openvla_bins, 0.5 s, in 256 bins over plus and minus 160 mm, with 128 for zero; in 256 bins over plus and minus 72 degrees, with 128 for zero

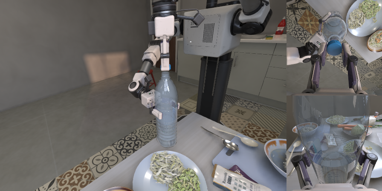R 98 57 507, 59 40 -70, -80 34 -49, 80. L 71 -102 438, 9 88 46, -15 47 -87, 31. Camera 469, -9 -88 -46

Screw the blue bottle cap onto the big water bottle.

128 128 128 128 128 128 185 129 141 135 128 128 128 1
